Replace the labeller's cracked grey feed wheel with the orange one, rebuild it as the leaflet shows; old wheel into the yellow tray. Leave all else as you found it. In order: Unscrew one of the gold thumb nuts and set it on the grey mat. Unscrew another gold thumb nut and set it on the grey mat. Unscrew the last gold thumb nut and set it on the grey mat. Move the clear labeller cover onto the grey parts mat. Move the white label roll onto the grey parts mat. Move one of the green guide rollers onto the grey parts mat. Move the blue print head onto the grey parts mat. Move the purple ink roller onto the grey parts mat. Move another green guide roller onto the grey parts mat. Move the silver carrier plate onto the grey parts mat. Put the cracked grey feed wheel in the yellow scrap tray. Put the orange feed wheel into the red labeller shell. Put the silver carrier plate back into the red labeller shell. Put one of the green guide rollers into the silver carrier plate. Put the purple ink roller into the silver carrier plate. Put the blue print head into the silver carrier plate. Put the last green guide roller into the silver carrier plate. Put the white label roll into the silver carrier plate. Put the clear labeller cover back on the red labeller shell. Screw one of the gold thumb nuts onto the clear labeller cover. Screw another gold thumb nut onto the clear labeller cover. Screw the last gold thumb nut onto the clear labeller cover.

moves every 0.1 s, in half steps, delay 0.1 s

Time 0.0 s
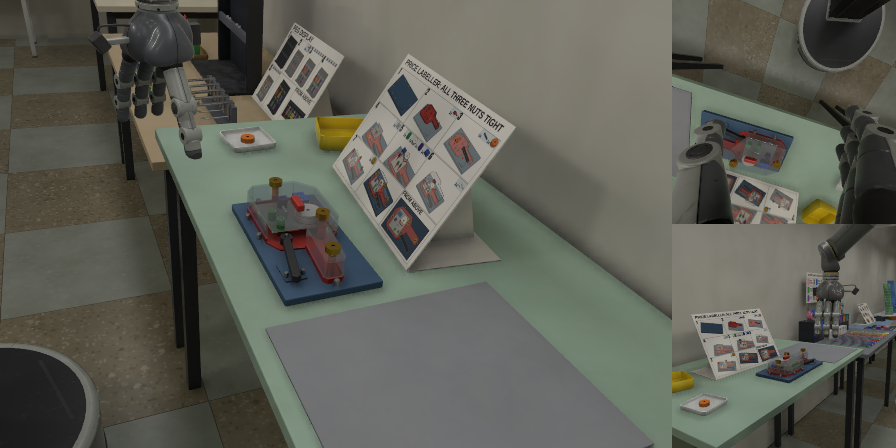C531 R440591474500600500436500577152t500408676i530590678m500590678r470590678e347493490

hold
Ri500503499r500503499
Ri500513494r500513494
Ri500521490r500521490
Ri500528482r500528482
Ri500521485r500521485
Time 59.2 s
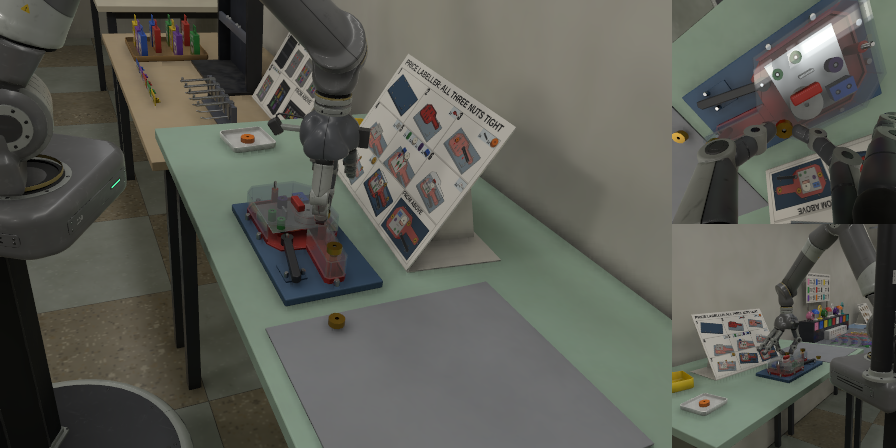C531 R506625479500600500497500600020t500478676i530622659m500521677r470625657e427498471

R498500501500402500500
R498502501500400500500e502500489
R500502500500406500500
R500502500500422500500
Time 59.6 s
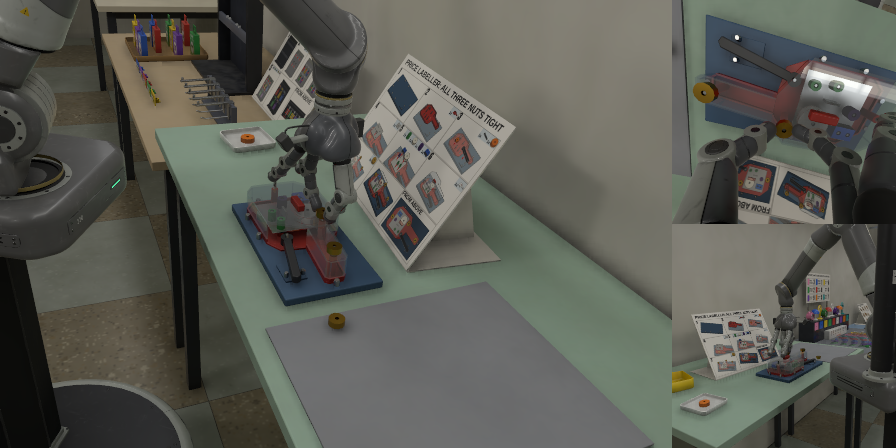C531 R506625479500600500428501569020t500478676i530622659m500521677r470625657e427498468

R500502500501438502500
R498502501501444502500
R498502501500452500500
R500500500500474500500
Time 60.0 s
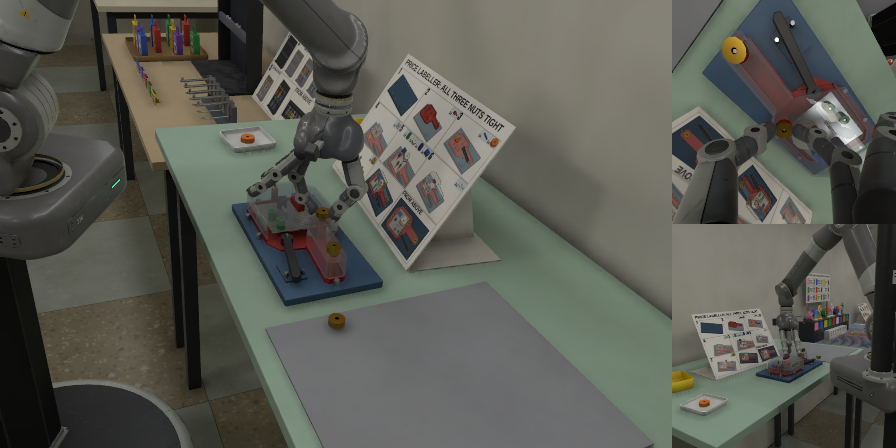C531 R506625479500600500404500527020t500478676i530622659m500521677r470625657e427498466

R500502500500492500500
hold
hold
Rt500505499i500504497m500493498r500501499
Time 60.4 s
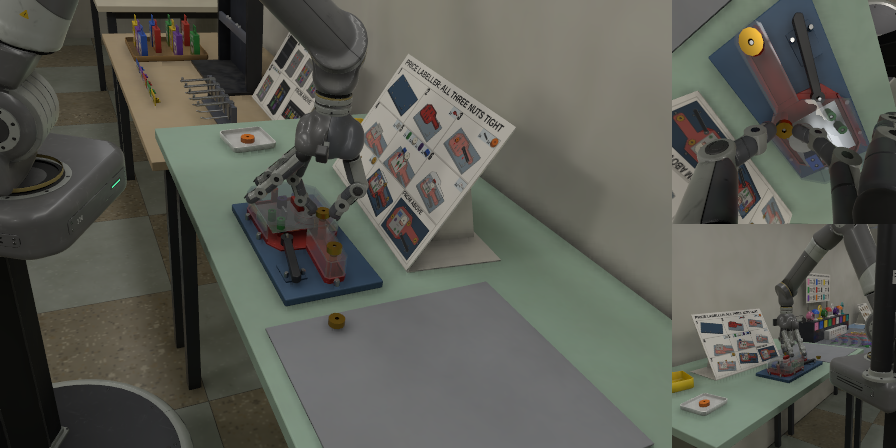C531 R506625479500600500402500519020t500478676i530622659m500521677r470625657e427498466

Rt500501500i500501499m500498500
Rt500499500i500499500m500501500r500501500
Rt500498500i500499501m500502500
Rt500496500i500497503m500504500
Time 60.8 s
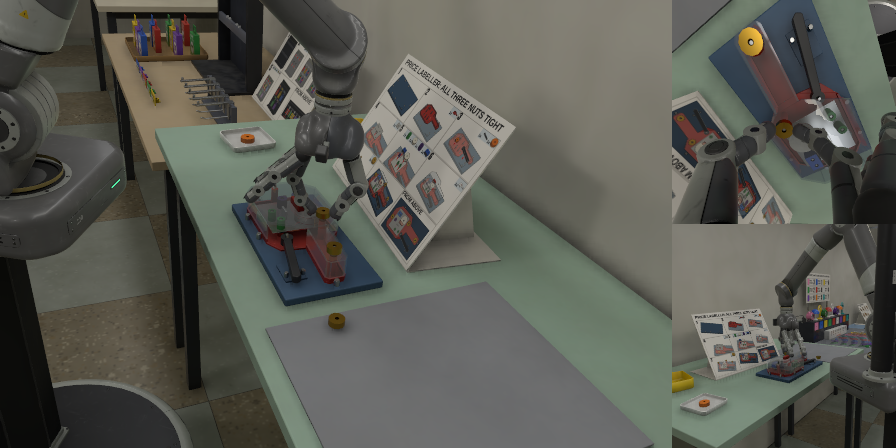C531 R506625480500600500402500519023t500476676i530622659m500523678r470625657e427498466

Rt500494500m500505500
Rt500494500i500501499
hold
Rt500498500
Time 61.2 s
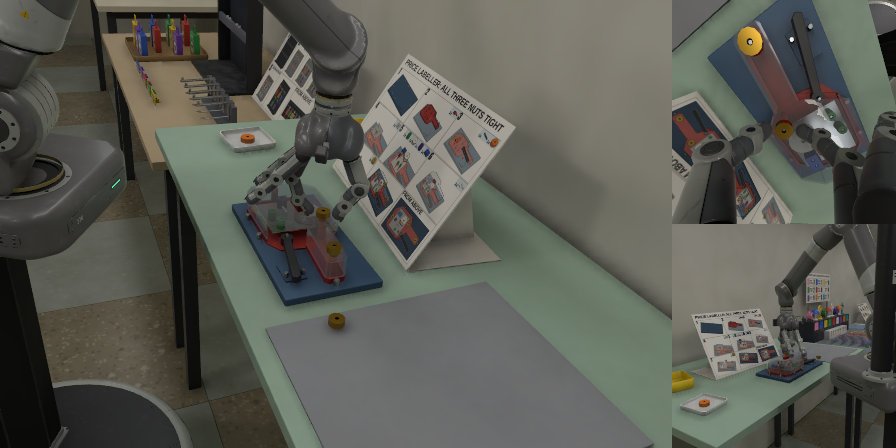C531 R506626480500600500402500520034t500470676i530622660m500527678r470625656e428498466

Ri500503497r500499500
R500496500
R500488500i500504496e495498489
R500482500500514500500
R501482497500552500500r500501500
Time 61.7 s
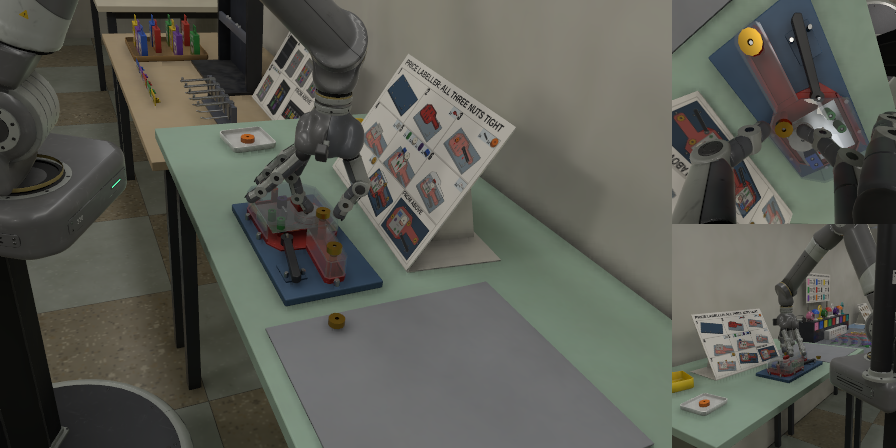C531 R506624480500600500402500521034t500470676i530621660m500527678r470624657e426497464

R500486500500586500500
R500492500500598500500i500503497
R500498500500600500500
R500500500500600500500
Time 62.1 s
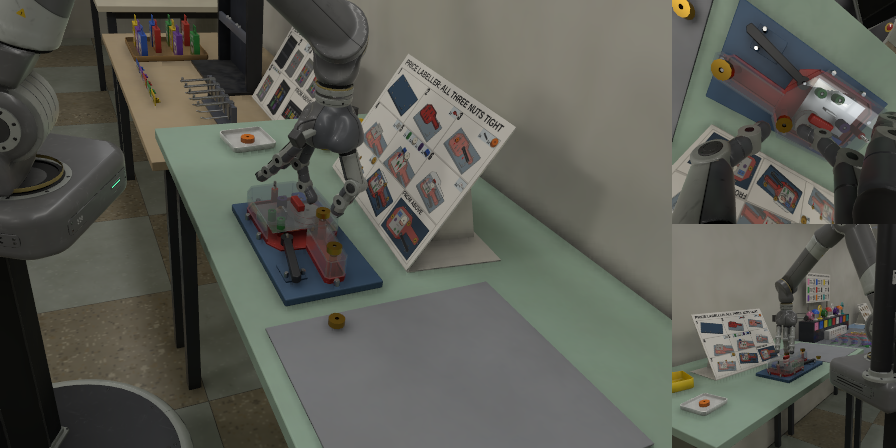C531 R506621479500600500435500576034t500470676i530621660m500528678r470625656e425497467

R500500500500598500500
R498500501500598500500i500503497
R500500500500600500500
R500500500500600500500
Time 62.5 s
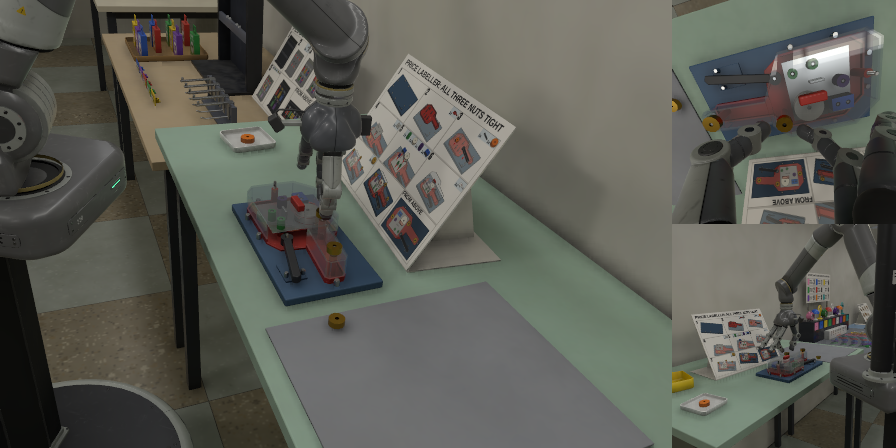C531 R506621479500600500507500600034t500470676i530620661m500528678r470625657e425497469

R500500500500598500500i500503497e497500521
R499500498500598500500
R498500501500600500500i500503497
R500500500500600500500i500506494
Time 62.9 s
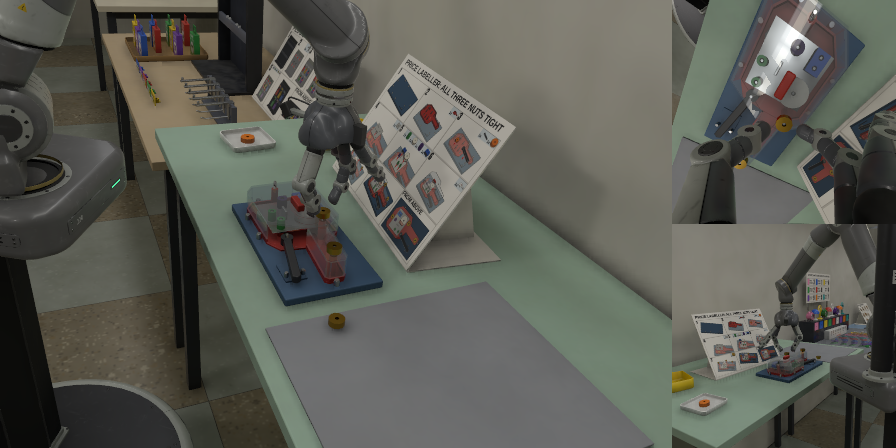C531 R506621479500600500575500566034t500470676i530618663m500528678r470625657e424497473

R500500500500598500500
R500500500500598500500
R498500501500600500500
R500500500500602500500
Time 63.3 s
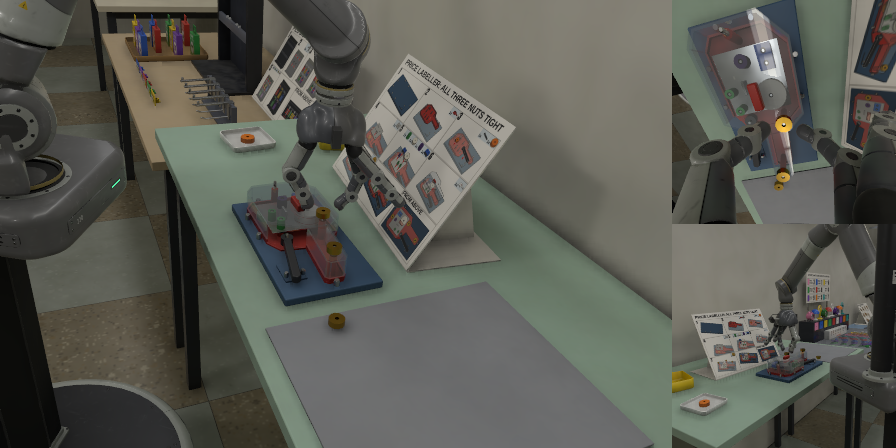C531 R506621479500600500600500494034t500470676i530619662m500528678r470625657e424497477

R500500500500602500500e496504527
R500500500500604500500
R498500501500604500500
R500500500500604500500
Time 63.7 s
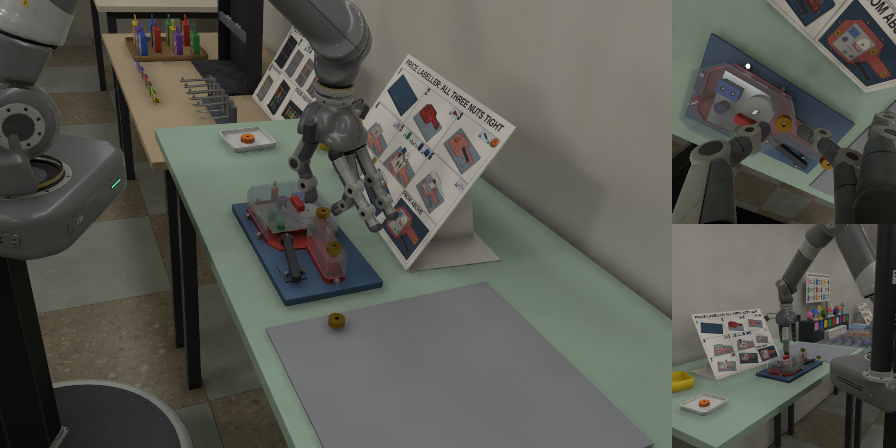C531 R506621480500600500564500423034t500470676i530619662m500528678r470625657e423498482

R500500500499602498500
R500500500499604498500
R500500500500606500500
R500500500500608500500e499514542
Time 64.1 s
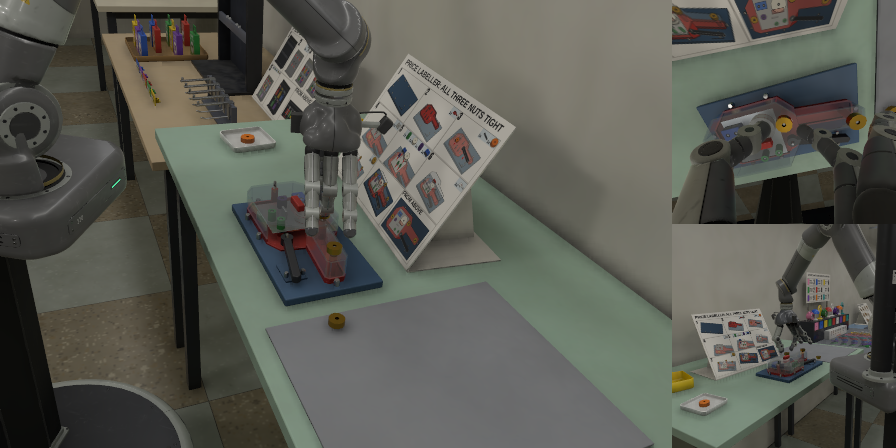C531 R506621479500600500488500401034t500470676i530619662m500528678r470625657e422500488

R500500500500610500500
R498500501500610500500
R500500500500610500500
R502502499498612501500
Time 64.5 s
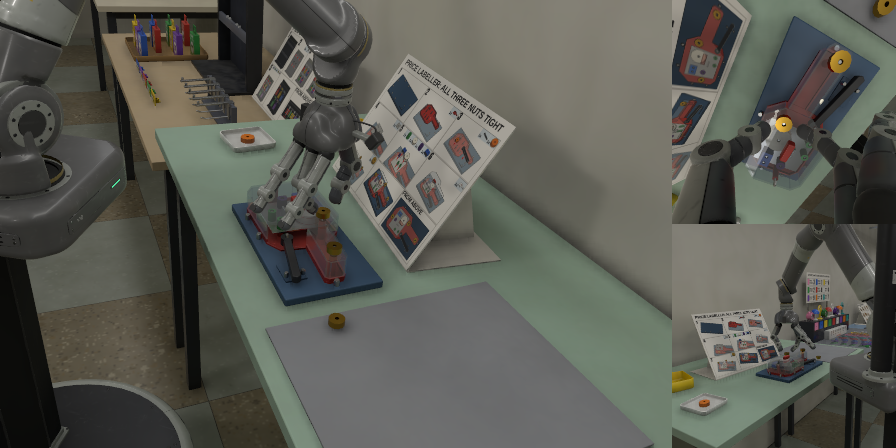C531 R506621479500600500417500444034t500470676i530619662m500528678r470625657e421504499

R500502500498614501500
R500504500500614500500
R500512500500614500500
R500518500500596500500
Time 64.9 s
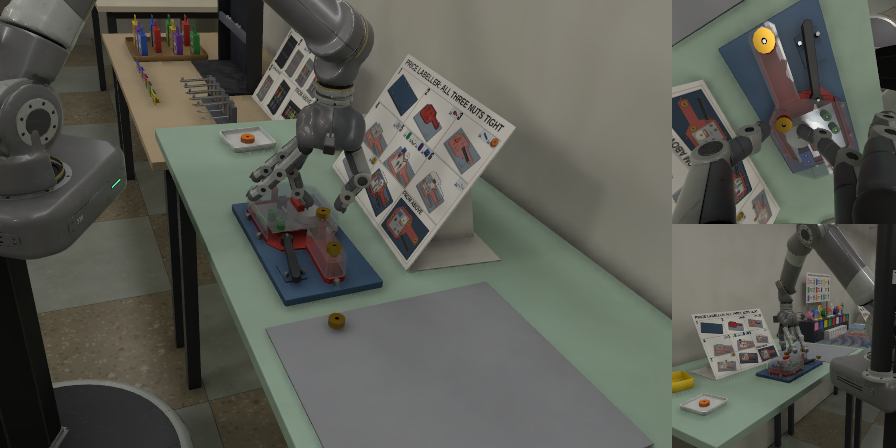C531 R506622479500600500405500530034t500470676i530619662m500528678r470625657e422513513

R500516500500550500500e507538543
R499508498e504522521
hold
R500502500m500501501
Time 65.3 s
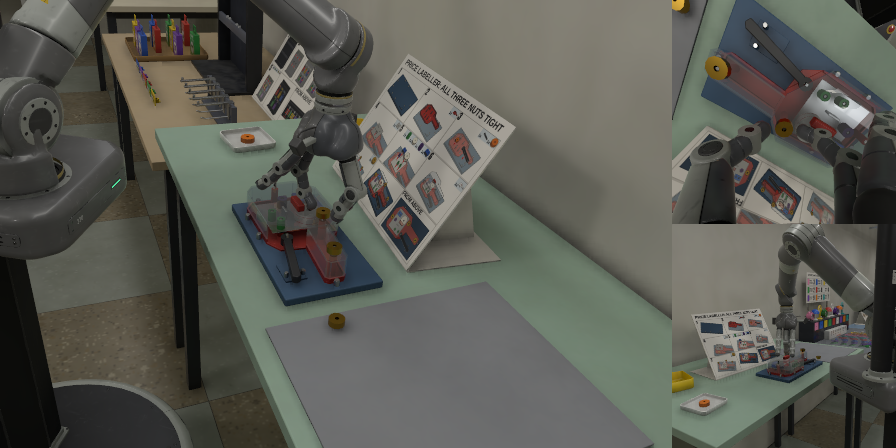C531 R506625479500600500420500560034t500470676i530619662m500527677r470625657e423518519

hold
Rm500502501
Rt500506500m500496501
R497504499m500496500e499508510
Rm500495500e500512514
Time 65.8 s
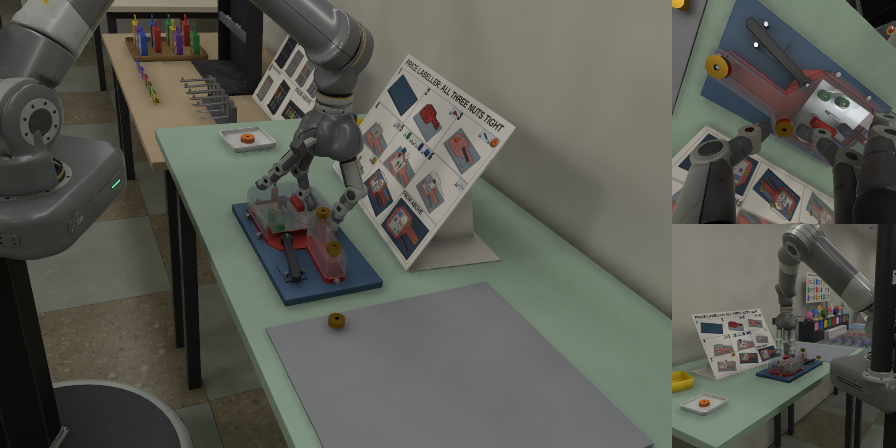C531 R506625479500600500420500559030t500472676i530619662m500525678r470625657e423519520

R498502501t500506500m500495500
R500502500t500502499m500497499
Rt500505498i500503498m500493498r500497503
Rt500504498i500499501m500494498r500493506
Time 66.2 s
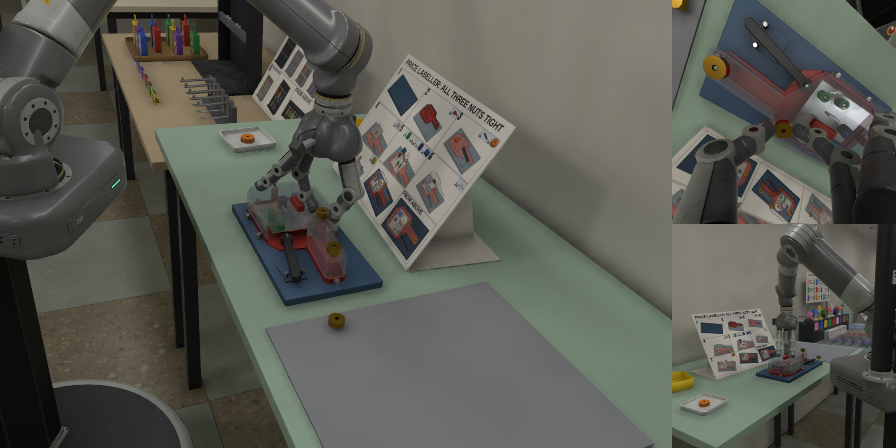C531 R506625479500600500420500559023t500475676i530619662m500521678r470625657e424520521

Rt500503499i500497502m500496499r500491507
Ri500495504r500493506
Ri500496503r500493505
Ri500495504m500496498r500493505
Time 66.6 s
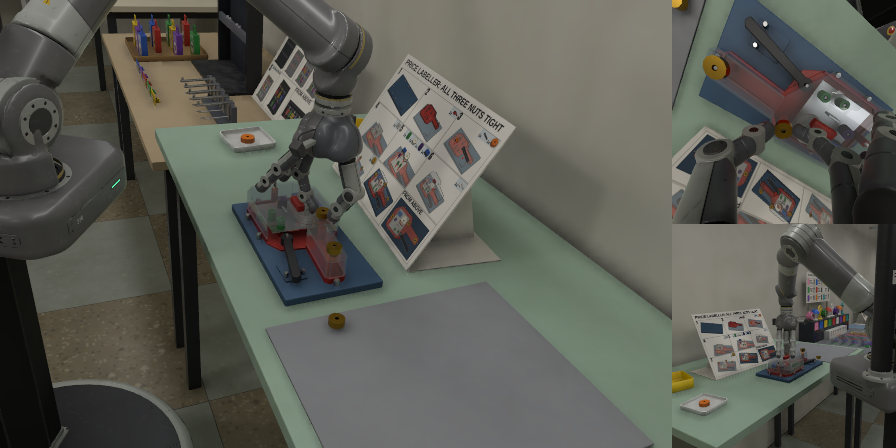C531 R506626480500600500420500559022t500476676i530616664m500521678r470617664e424520521

Ri500496503r500496503
Rr500496502
Ri500502498r500506496
Ri500502498
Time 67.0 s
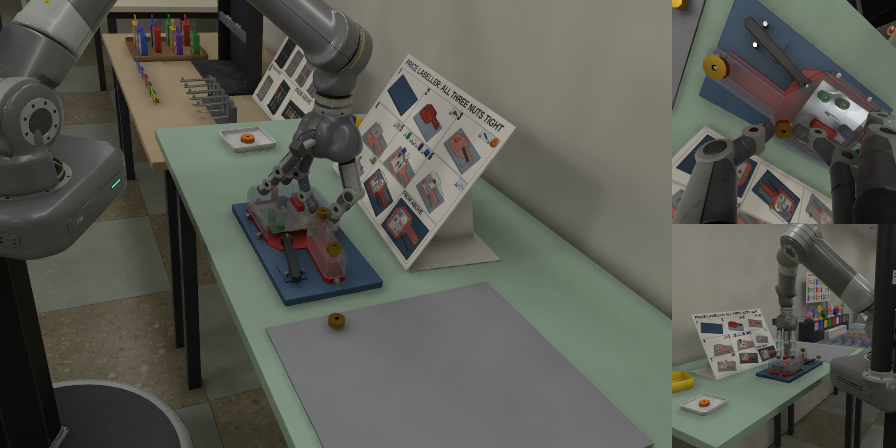C531 R506626480500600500420500559022t500476676i530610669m500521677r470610668e424520521

Ri500502498r500506496
Rr500502498
Ri500503498r500502498
Ri500503498r500502498
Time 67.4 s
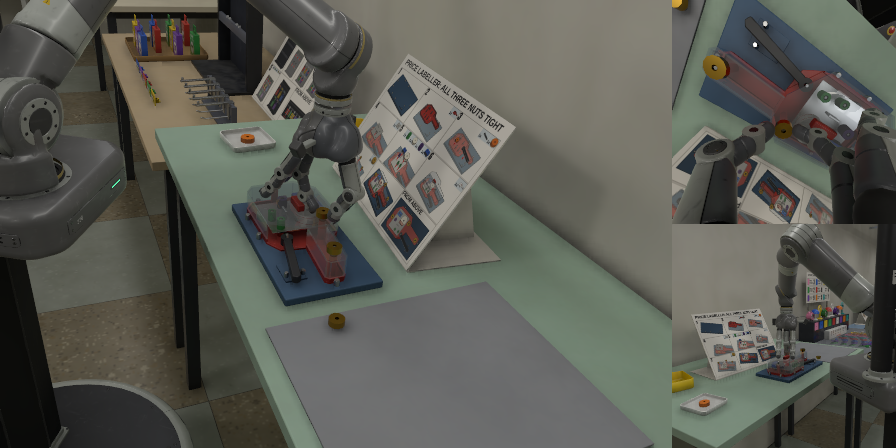C531 R506626480500600500420500559022t500476676i530607671m500521677r470617664e424520521

Ri500503498r500505496
hold
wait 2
Ri500507495r500505496
hold
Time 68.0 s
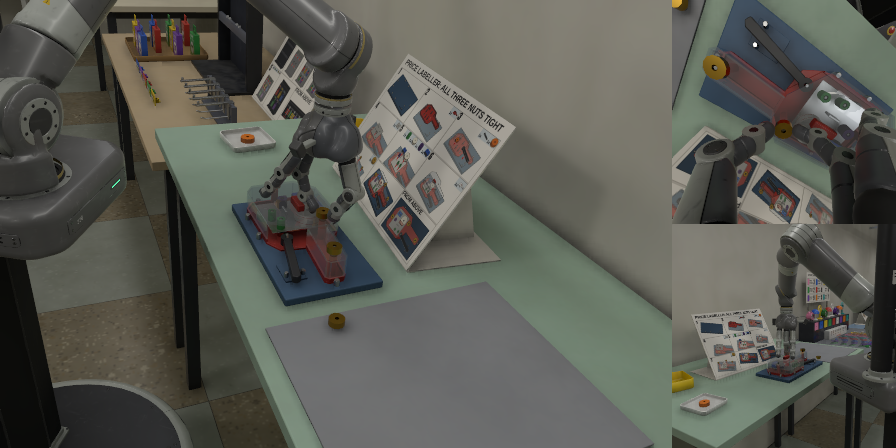C531 R506626480500600500420500559022t500476676i530608670m500521677r470623659e424520521

Ri500507495
Ri500507495
Ri500507494
Ri500507494
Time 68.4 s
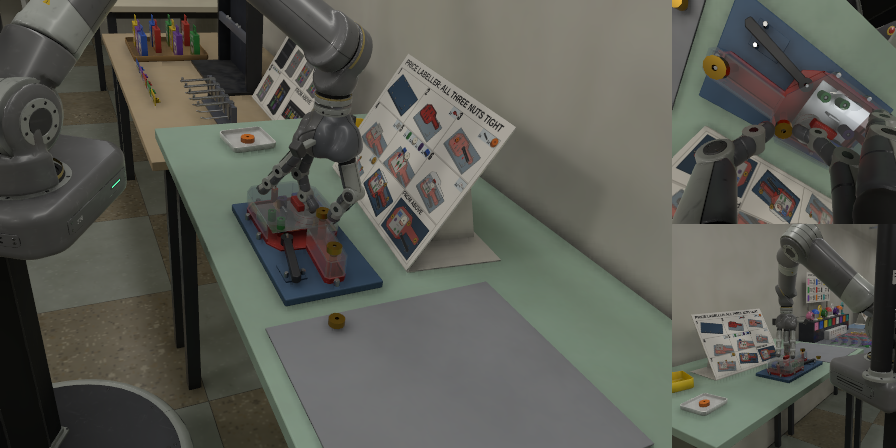C531 R506626480500600500420500559022t500476676i530616665m500521677r470625657e424520521

R500500500500492500500
R500500500500450500500
R499500498500406500500
R498500497500388500500i500506495
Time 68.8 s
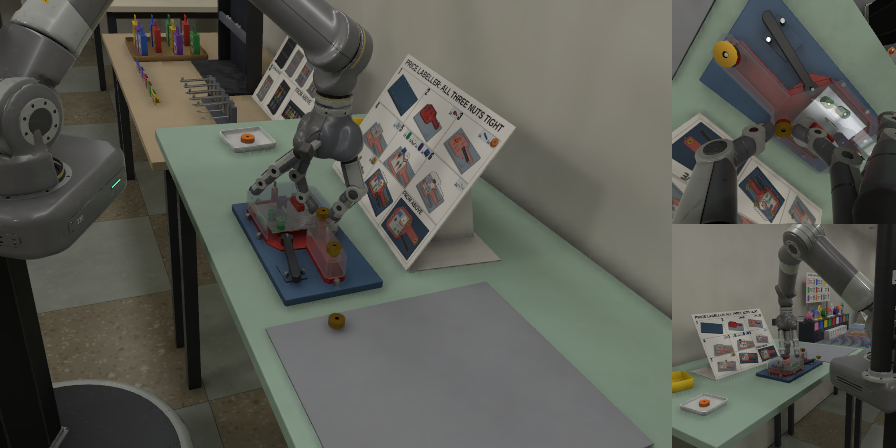C531 R506626480500600500403500525022t500476676i530621660m500521677r470625657e423515515

R499498498500386500500
R500498500500386500500
R500500500500384500500
R500500500500386500500
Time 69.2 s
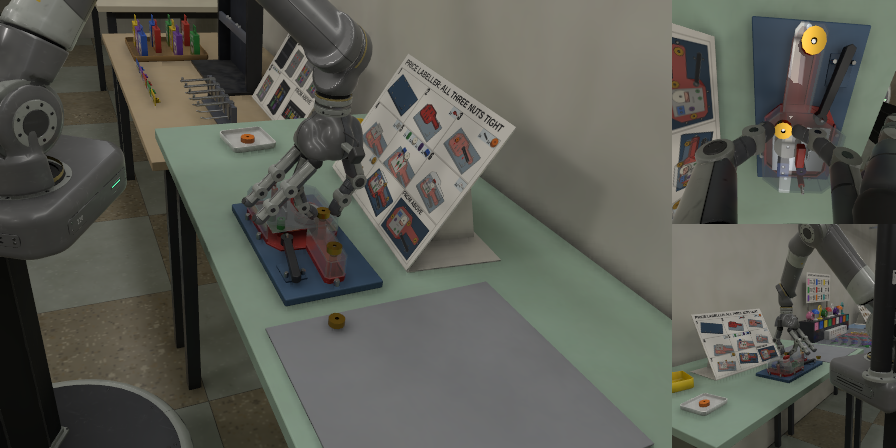C531 R506626479500600500420500439022t500476676i530626656m500521677r470625657e424506501

R500498500500388500500
R500498500500388500500
R500500500500390500500
R500500500501392502500
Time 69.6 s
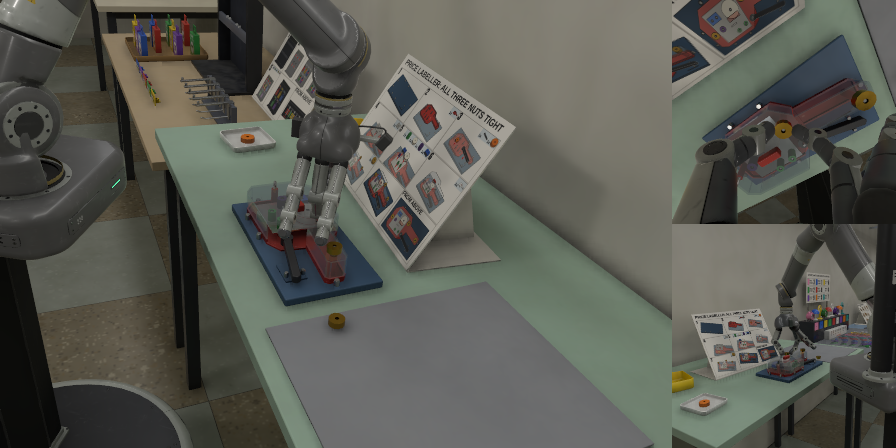C531 R506626479500600499496499400022t500476676i530626655m500521677r470625657e424501490

R500498500501392502500
R500500500502394499500
R499500498502396499500
R499498498500396500500
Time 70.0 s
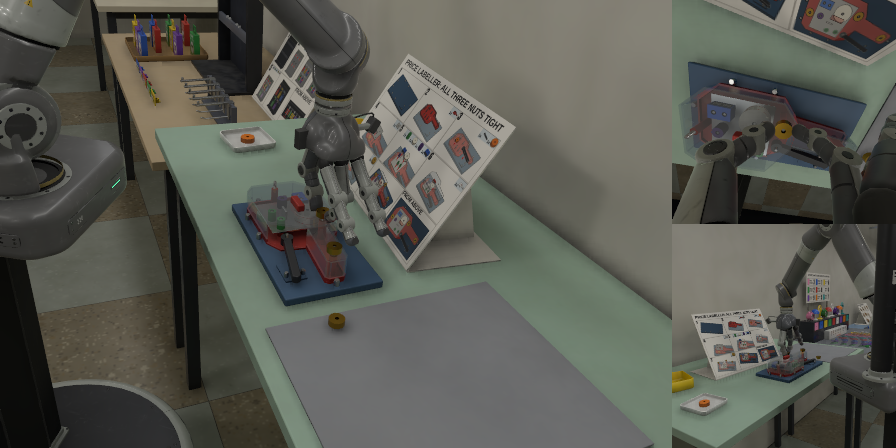C531 R506626479501600500571500430022t500476676i530626656m500521677r470625657e425499482

R500500500498396501500
R500500500500396500500
R500500500501398502500
R499500498501396502500e503498486
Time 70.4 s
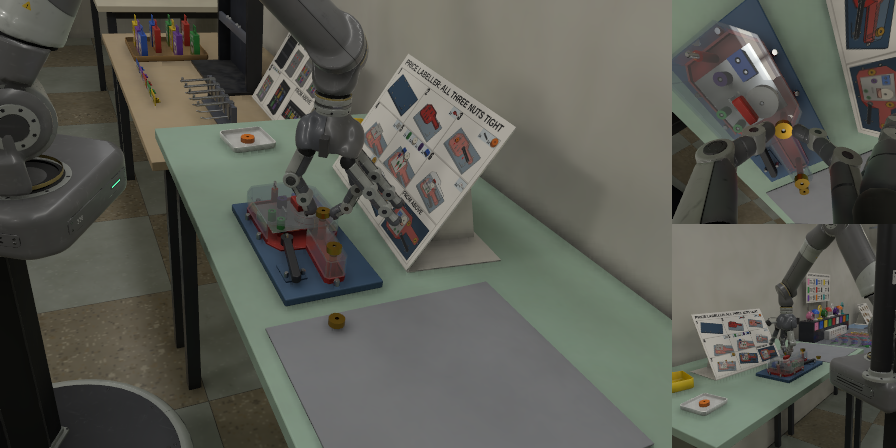C531 R506626479500600500600500503022t500476676i530626656m500521677r470625657e426498476

R500500500500396500500
R498500501500398500500
R499500498500398500500
R500500500500400500500
